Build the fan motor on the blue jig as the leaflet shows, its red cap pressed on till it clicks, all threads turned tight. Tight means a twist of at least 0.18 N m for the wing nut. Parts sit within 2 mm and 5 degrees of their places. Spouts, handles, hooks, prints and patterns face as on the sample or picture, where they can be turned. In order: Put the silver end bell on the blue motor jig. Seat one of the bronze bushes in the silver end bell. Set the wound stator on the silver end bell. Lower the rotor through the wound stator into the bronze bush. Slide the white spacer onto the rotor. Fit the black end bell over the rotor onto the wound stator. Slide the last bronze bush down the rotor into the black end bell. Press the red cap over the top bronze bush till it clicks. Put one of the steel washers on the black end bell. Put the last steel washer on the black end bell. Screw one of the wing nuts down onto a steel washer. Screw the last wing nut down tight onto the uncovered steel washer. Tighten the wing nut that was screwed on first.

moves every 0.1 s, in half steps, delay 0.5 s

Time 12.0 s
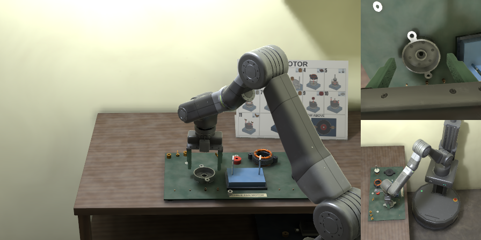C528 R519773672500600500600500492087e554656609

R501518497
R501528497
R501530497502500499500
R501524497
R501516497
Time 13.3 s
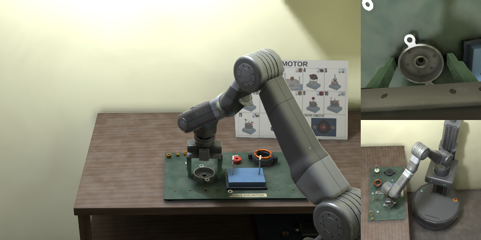C528 R519781672500600500600500492087e551659611

R501498497500500500490
hold
hold
hold
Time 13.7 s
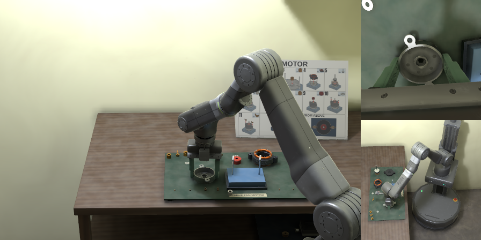C528 R519781672500600500600500492071e552659612

hold
R501482497500502500500
R504462498500508500500
R505446497500524500500
R510438497500540500500
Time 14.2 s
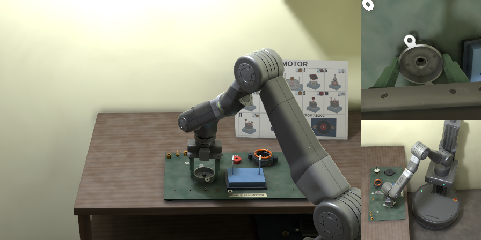C528 R519781672500600500600500492071e552659611

R514438497500552500500
R519440494500558500500
R526444493499560498500
R530446493499560498500
R534450491500560500500
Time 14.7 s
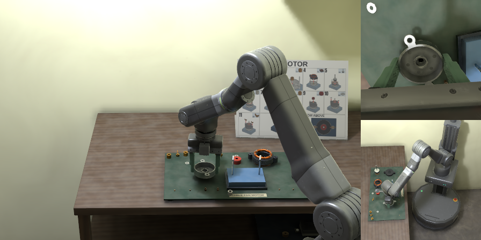C528 R520776672500600500599500487071e554656609

R540454490500560500500
R546460488500562500500
R549466489500562500500
R552472487500560500500
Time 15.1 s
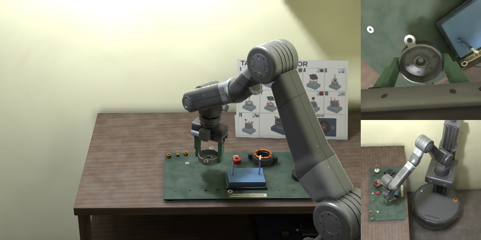C528 R524762671500600500583500445071e560650604

R555478488500560500500
R556488485500558500500
R554496486499556498500
R548508487499548498500
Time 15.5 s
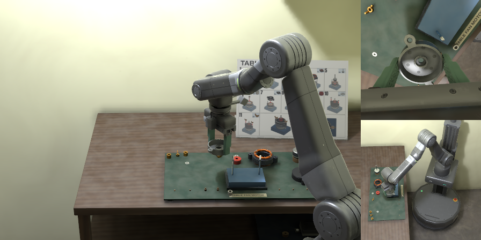C528 R532752670500600500550500414071e567644599

R541518491500538500500
R530530493500526500500
R519538494502516499500
R509534495
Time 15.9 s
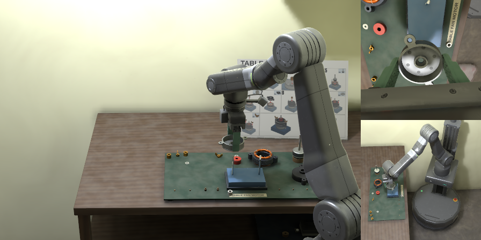C528 R544748667499600500507500400071e574639595

R503522496500502500500
R499510498
R499502498
hold
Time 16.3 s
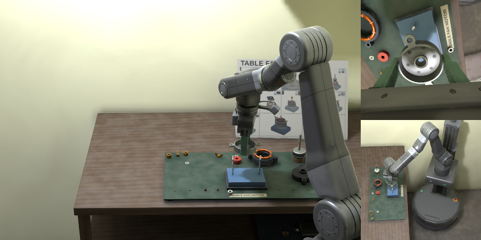C528 R552752666500600500478500402071e577638595

hold
R501506497
R503514496
R503516496
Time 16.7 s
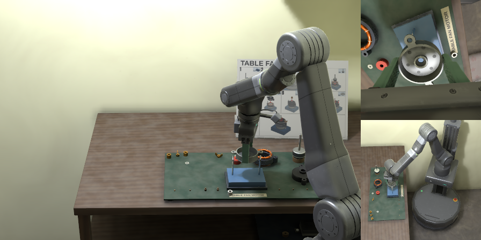C528 R553758666500600500474500403071e576640598

R501516497
R501528497
R500542496
R501548497
R501546497
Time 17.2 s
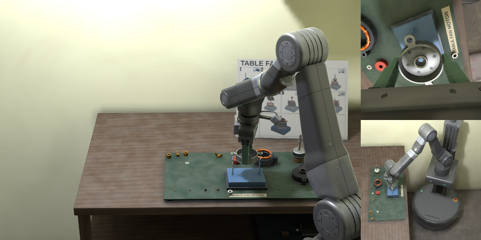C528 R554759665500600500475500403071e576640599

R501534497
R501518497
R501506497
hold
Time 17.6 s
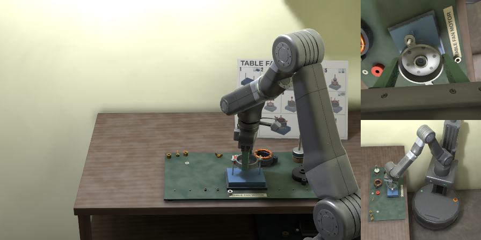C528 R554766665500600500475500403071e574643602

hold
R501498497500500500511
hold
hold
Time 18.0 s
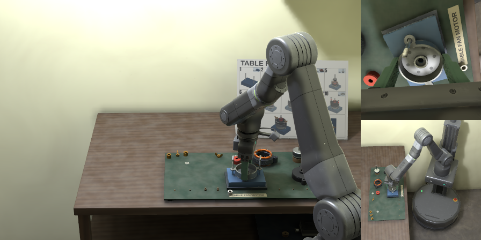C528 R554774665500600500475500403071e571646606

hold
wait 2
R501496497
R501480497
R499460498500500500496
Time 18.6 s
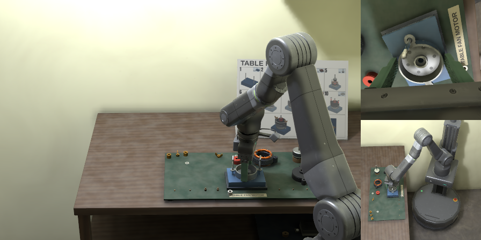C528 R554774665500600500475500403082e571646606

R495434503
R489418508500500500486
R477420520
R464434531500500500489
R447454545
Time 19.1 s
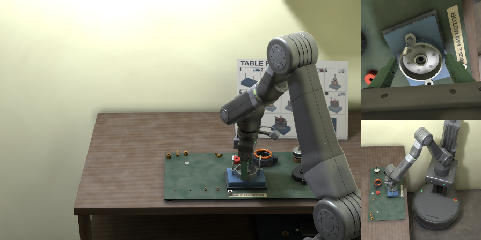C528 R554771665500600500475500403082e571645605

R435474556500500500487
R425496564
R423512567501502502487
R423526567
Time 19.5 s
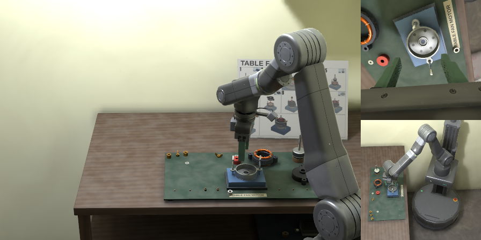C528 R550755669500600500475500403058e575641599

R425534564
R426542561502500499500
R429548562
R434554559
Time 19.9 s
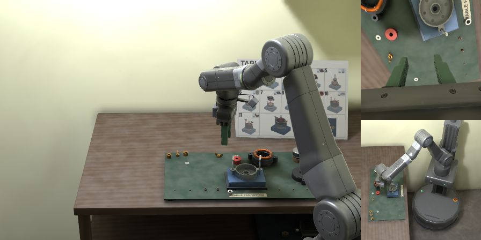C528 R535751681500600499475499403034e568646605

R440556553
R450552541
R464544529
R480532518
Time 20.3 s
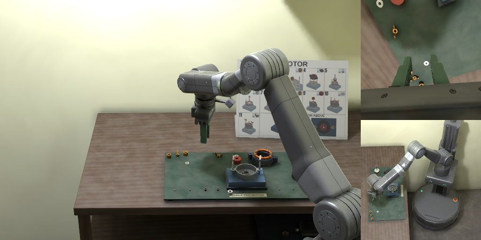C528 R518759696501600500474500403031e556661618

R490522508
R496510502
hold
hold
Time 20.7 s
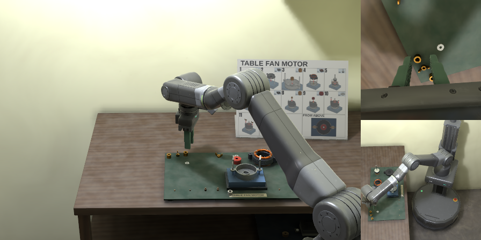C528 R506772707501600500474500404031e546680628

hold
R504506498
R502516499501500502500
R502518499
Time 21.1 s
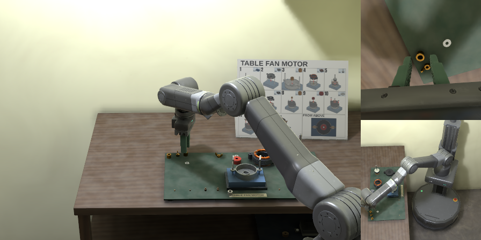C528 R504776709501600500474500404031e544687631

R501514497
hold
hold
R501498497500500500469
hold
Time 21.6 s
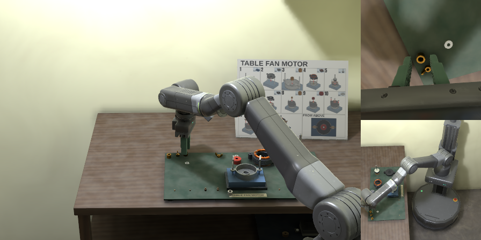C528 R504778709500600500474500404031e544687631

hold
hold
hold
hold
hold
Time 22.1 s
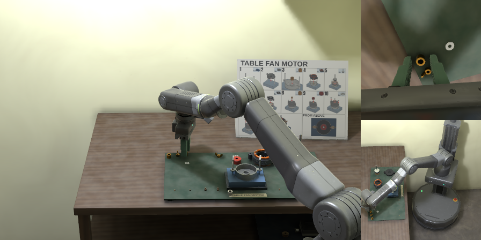C528 R504780709500600500474500404031e543688631

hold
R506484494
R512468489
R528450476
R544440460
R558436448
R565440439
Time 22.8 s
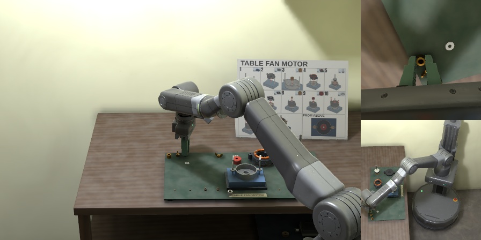C528 R504780709500600500474500404015e543688631

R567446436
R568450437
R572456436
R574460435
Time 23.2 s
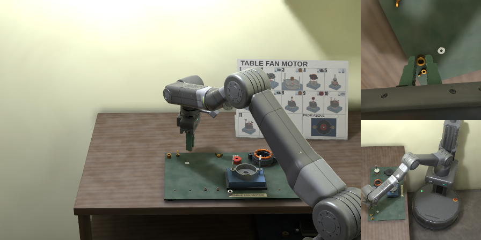C528 R510771704500600500474500404016e548677627

R574468432
R576476431
R573492433
R567508438
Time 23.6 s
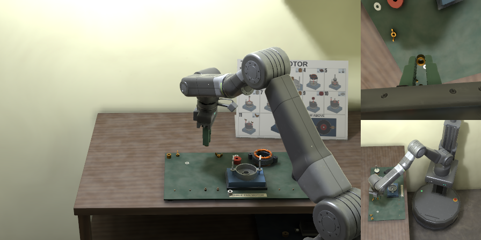C528 R522761693499600501474500403015e558658616

R553528451
R540542464
R524550478
R511552487
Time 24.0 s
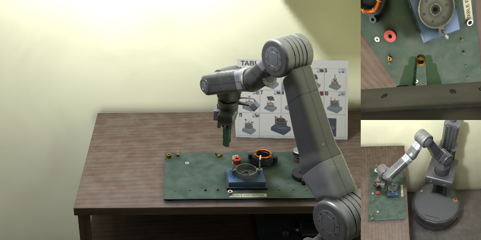C528 R538753679499600501474500404015e570645604

R503542494
R503526496
R501510497
hold
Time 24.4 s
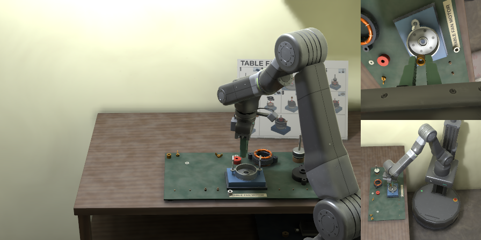C528 R552758667500600500474500404015e575641599

hold
hold
R501506497
R501512497
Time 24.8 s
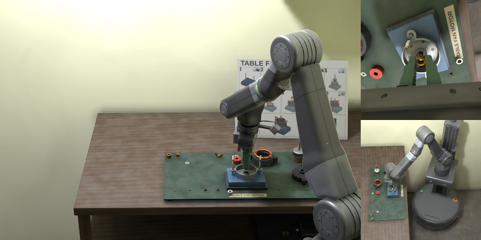C528 R553767665500600500474500404015e573643603

R499512498
R499510498
R501508497
R501506497
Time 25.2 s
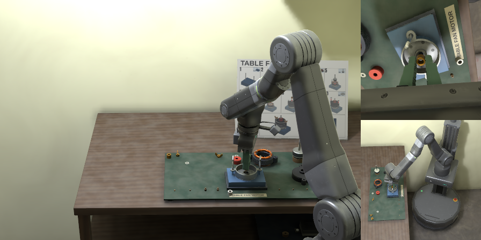C528 R553768665500600500474500404015e573643603

hold
hold
R501498497
hold
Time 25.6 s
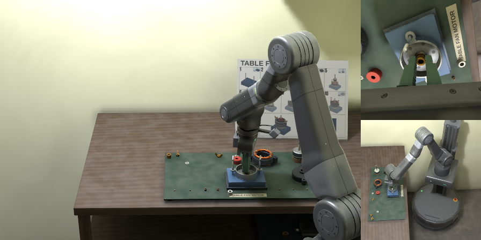C528 R553771665500600500474500404015e572645604

hold
hold
R501498497500500500510
R501498497500500500508
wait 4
R499496498
R502488499
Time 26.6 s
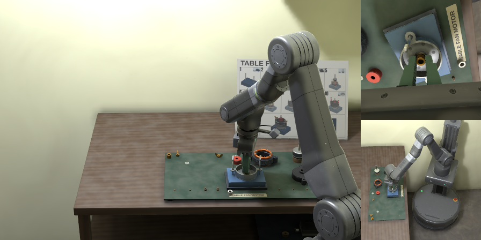C528 R553771665500600500474500404015e572645604

R502482499
R501486497
hold
R501498497
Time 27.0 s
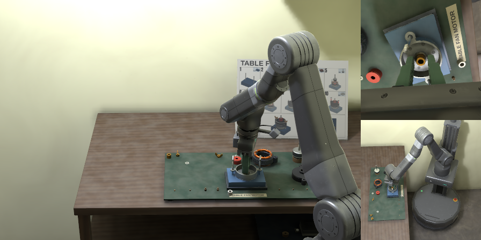C528 R553771665500600500474500404023e572645604

R501498497500500500477
hold
hold
hold
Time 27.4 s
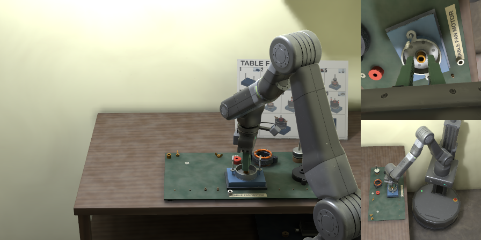C528 R553768665500600500474500404023e573644603

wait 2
R501502497
R501508497
R501514497
R501514497
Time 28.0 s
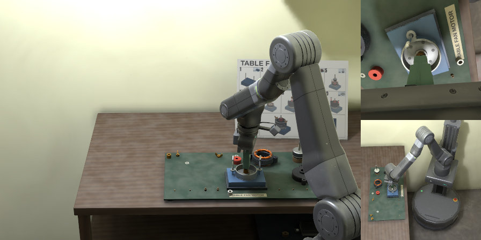C528 R553768665500600500474500404000e573644603

R501518497
R501524497
R501528497
R501530497
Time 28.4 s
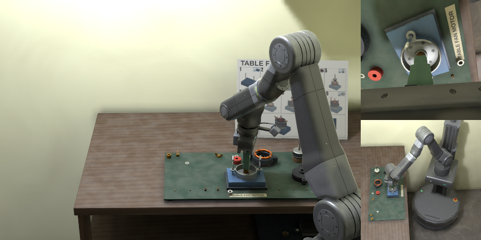C528 R553769665500600500474500404000e572644604

R501536497
hold
hold
R501520497
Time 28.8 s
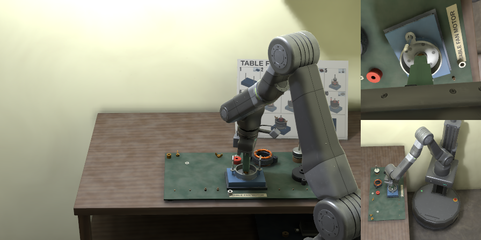C528 R553771665500600500474500404000e572645605

R502502499
R504484503
R508466511500500500535
R520456532
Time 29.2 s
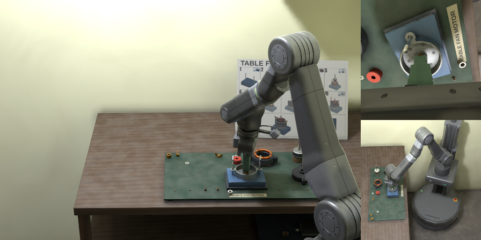C528 R553771665499600501474501403000e572645605

R535460556500502500540
R546472575500502500540
R551484584500502500540
R551498581500502500540
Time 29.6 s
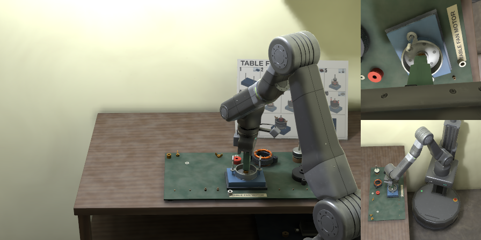C528 R554769666500600500474500403000e572645604

R548514574502500499540
R536526558502500499527
R524534539
R512530518
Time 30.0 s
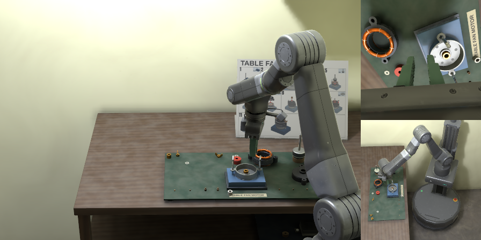C528 R561762680500600500473500404032e577645607

R506522506
R502510499
hold
hold
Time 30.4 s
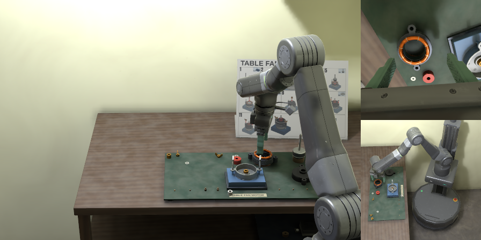C528 R570766695500600499472499404088e580652619

R499510498
R499524498
R501534497
R501536497
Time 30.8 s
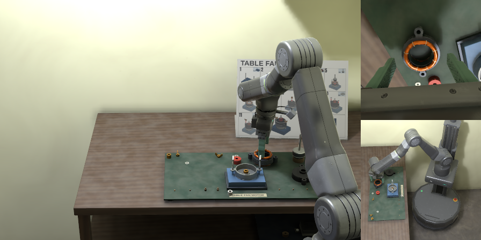C528 R571770697500600500472500404088e579655623

R501528497
R501520497
R501510497
hold
hold
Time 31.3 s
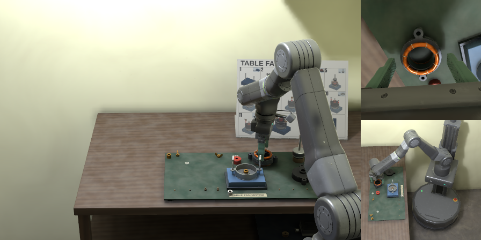C528 R571774697500600500472500404088e579657625

R501498497500500500460
R501498497500500500460
R501498497500500500460
hold
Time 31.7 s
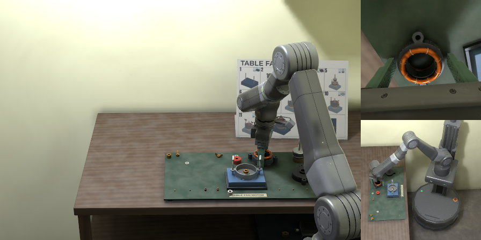C528 R571779697500600500472500404088e578659627

R500498500500500500460
R500498500500500500490
R501498497500500500490
R501498497500500500490
hold
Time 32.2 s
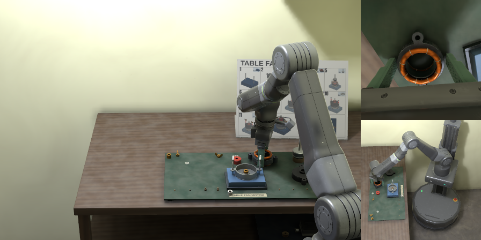C528 R571779696500600500472500404084e578659627

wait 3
R501480497
R500460496500498500500
R492432486502492499500
R485410472500488500500
R476406456500484500500
R471416443500482500500
